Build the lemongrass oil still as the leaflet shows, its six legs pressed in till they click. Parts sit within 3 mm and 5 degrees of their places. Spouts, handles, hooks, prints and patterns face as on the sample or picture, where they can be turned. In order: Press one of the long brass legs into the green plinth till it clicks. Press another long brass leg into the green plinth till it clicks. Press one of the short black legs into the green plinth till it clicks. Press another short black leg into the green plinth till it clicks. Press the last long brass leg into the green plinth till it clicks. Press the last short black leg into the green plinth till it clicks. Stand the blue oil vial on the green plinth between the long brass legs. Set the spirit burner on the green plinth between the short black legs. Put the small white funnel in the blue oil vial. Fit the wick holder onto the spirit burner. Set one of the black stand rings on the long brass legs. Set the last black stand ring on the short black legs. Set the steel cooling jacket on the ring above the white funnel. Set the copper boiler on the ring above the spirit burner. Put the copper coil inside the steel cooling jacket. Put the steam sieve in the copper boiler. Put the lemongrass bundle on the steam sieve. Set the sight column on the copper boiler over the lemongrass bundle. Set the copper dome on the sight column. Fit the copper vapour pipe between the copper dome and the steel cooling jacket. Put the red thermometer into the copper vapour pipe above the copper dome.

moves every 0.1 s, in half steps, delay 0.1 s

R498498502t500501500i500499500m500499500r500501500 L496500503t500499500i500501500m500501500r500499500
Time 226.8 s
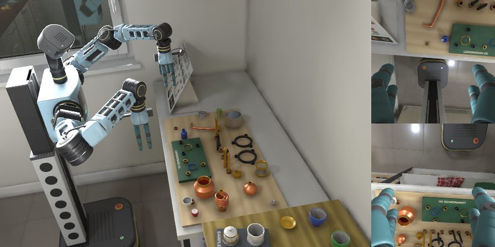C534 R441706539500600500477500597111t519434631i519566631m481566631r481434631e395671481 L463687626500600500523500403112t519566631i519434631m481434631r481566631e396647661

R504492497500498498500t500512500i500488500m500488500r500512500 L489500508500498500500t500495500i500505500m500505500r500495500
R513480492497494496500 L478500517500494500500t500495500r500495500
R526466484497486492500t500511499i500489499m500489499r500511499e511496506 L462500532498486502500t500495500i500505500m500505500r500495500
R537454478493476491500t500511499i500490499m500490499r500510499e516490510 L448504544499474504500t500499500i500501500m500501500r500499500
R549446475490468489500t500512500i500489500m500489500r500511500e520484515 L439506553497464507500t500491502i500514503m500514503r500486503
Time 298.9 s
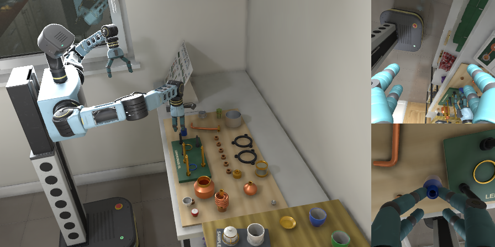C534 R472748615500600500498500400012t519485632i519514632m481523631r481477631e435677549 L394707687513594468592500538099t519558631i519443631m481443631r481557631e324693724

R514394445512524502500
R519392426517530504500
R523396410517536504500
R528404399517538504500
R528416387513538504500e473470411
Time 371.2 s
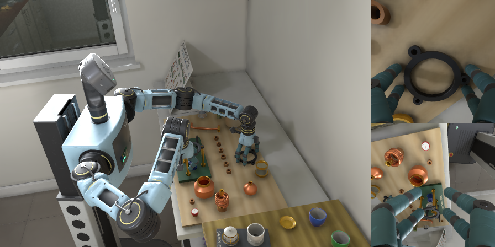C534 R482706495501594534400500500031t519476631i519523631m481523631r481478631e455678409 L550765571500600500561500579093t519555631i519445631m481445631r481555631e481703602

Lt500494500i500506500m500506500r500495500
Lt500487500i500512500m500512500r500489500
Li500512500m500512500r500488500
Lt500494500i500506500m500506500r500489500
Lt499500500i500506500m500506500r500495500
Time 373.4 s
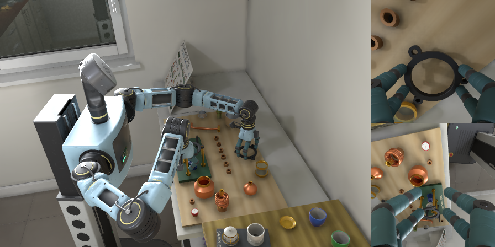C534 R482706495501594534400500500031t519476631i519523631m481523631r481478631e455678409 L550758571500600500561500579074t519544631i519454631m481454631r481544631e481700604

hold
L489484502500504500500
L475472506500508500500
L451452513498516499500e478478552
L426438519498524499500e465476571
L400430527500534500500
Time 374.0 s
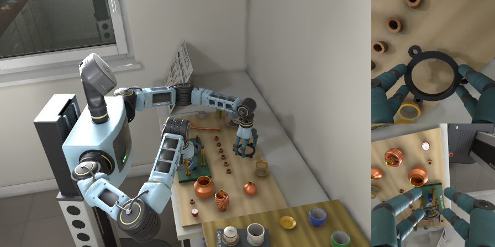C534 R482706495500594534400500500031t519476631i519523631m481523631r481478631e455678409 L547755571500600500564500577074t519544631i519454631m481454631r481544631e479699608

L379432533500540500500
L365442536499544502500
L358452538499546502500
L354466539501546503500
L351474540501546503500
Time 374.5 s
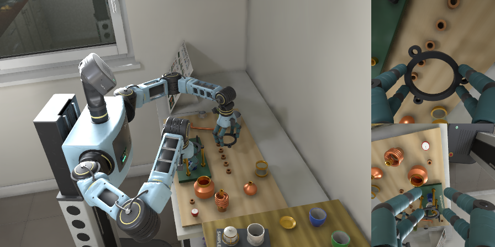C534 R482706495500594534400500500031t519476631i519523631m481523631r481478631e455678408 L525742577502600499582499558074t519544631i519454631m481454631r481544631e465694627

L349484539501546503500
L349492539501546504500
L354502537501544504500
L366510533501540504500
L394514527499532502500
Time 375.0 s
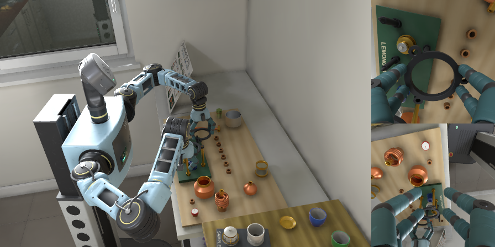C534 R482706495500594534400500500031t519476631i519523631m481523631r481478631e455678409 L496739585502600500595498530074t519544631i519454631m481454631r481544631e442689641

L422514518499522502500
L454510510
L475506504
hold
hold
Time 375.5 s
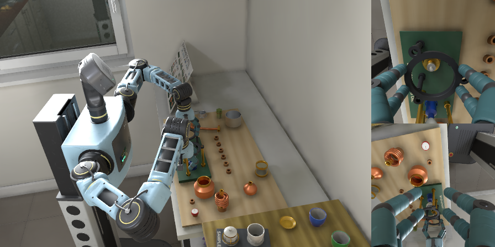C534 R482706495500594534400500500031t519476631i519523631m481523631r481478631e455678409 L482742589501600499599499515074t519544631i519454631m481454631r481544631e428684644

hold
hold
L497500497
L498502495
L498506495
L499508497
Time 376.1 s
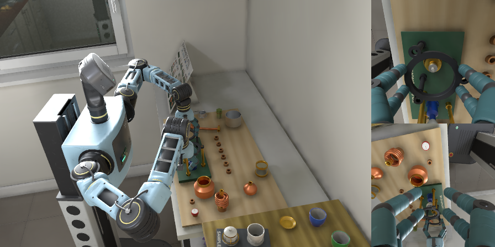C534 R482706495501594534400500500031t519476631i519523631m481523631r481478631e455678409 L481743589501600499599500515074t519544631i519454631m481454631r481544631e427684644

L499510497
L498510499
L498510499
L498510499
L498510499
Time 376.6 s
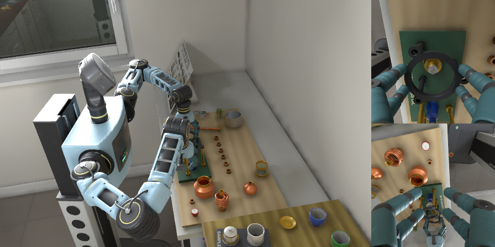C534 R482706495501594534400500500031t519476631i519523631m481523631r481478631e455678409 L481745589500600499599500515074t519544631i519454631m481454631r481544631e428685644

L498512499
hold
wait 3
L496500499t500494500i500508500m500508500r500492500
Lt500499500i500499500m500501500r500499500
Lt500502500i500498500m500498500r500502500
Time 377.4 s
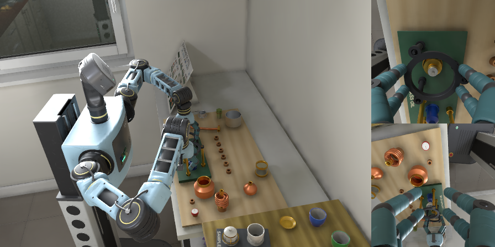C534 R482706495501594534400500500031t519476631i519523631m481523631r481478631e455678409 L481747589501600499599500515075t519545631i519454631m481454631r481545631e428685644

Lt500504500i500496500m500496500r500504500
Lt500510500i500492500m500491500r500509500
Lr500509500
Lt500505500i500496500m500496500r500506500
Lr500502500
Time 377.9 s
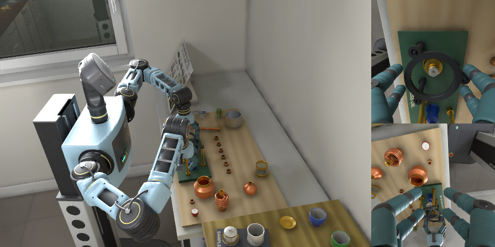C534 R482706495501594534400500500031t519476631i519523631m481523631r481478631e455678409 L481747589501600499599500515091t519554631i519446631m481446631r481552631e428685644

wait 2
L499492497
L499480497
L503470503
L511466510
L528468524
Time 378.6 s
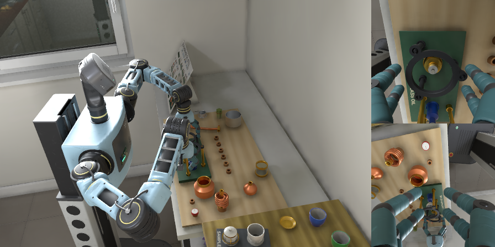C534 R482706495501594534400500500031t519476631i519523631m481523631r481478631e455678409 L481744589501600499599500515094t519555631i519445631m481445631r481554631e428685644

L549476542
L571484558
L587492572502498501500
L597498582
L602504585
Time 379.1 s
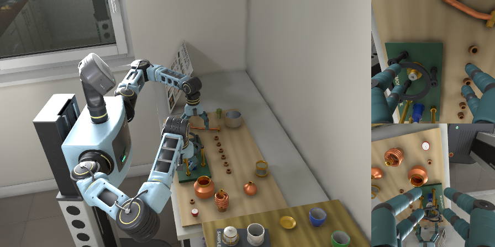C534 R482706495501594534400500500031t519476631i519523631m481523631r481478631e455678409 L494740599500600499599500515094t519555631i519445631m481445631r481554631e430685644

L603506588
L603510588
L603512588
L603514588503500499500e570516475
L604516586
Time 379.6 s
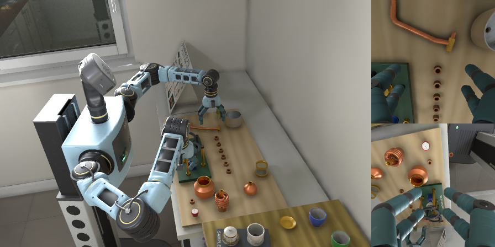C534 R482706495501594534400501500031t519476631i519523631m481523631r481478631e455678409 L515742617499600499599501516094t519555631i519445631m481445631r481554631e441689641

L604516586
L599518582
L592518578
L575518564
L555518548
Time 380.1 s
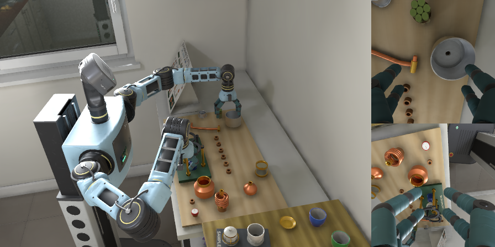C534 R482706495501594534400501500031t519476631i519523631m481523631r481478631e455678409 L535746633498600498599502516094t519555631i519445631m481445631r481554631e457692633

L534514531
hold
L506502506
hold
hold
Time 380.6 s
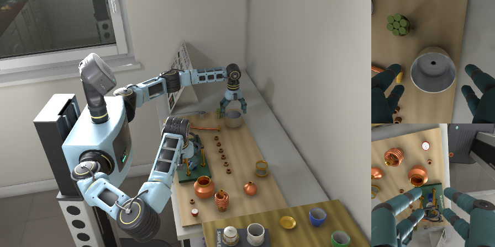C534 R482706495501594534400500500031t519476631i519523631m481523631r481478631e455678409 L541748639499600500599501516094t519555631i519445631m481445631r481554631e465693627

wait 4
L497496497
hold
hold
hold
L497506497t500496500i500504500m500504500r500496500
L497514497t500495501i500507501m500507501r500494501
L497524497t500497500i500503500m500503500r500497500
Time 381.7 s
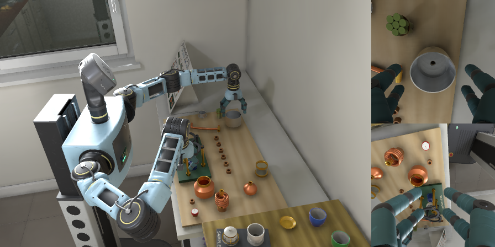C534 R482706495501594534400500500031t519476631i519523631m481523631r481478631e455678409 L541748639499600500599501516092t519554631i519446631m481446631r481554631e465693627

L499530497t500495501i500507501m500507501r500494501
L498528499t500501500i500500499m500499500r500501500
L498524499t500501500i500499500
L496520499r500502499
L497516497
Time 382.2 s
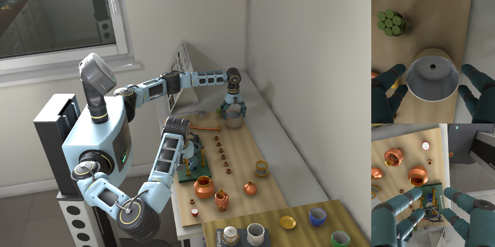C534 R482706495501594534400500500031t519476631i519523631m481523631r481478631e455678409 L541754639499600500599501516083t519550632i519451631m481450632r481550632e465695626

hold
hold
hold
hold
L498498499t500495500i500505500m500505500r500494500
Lt500489500i500511500m500511500r500488500
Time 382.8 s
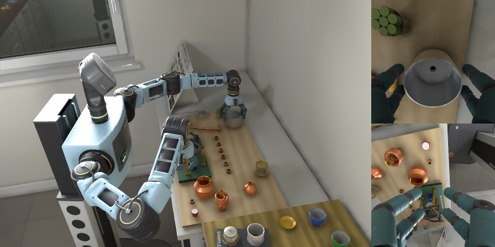C534 R482706495501594534400500500031t519476631i519523631m481523631r481478631e455678409 L541756639499600500599501516085t519551631i519449631m481449631r481551631e465696626

Lt500489500i500511500r500488500
Lt500496500i500504500m500509500r500495500
Lm500500499
Lt500495500i500509500m500508500r500491500
Lt500489499i500517499m500516499r500483499
Lt500486498i500522497m500521498r500478497
L497496497m500521498
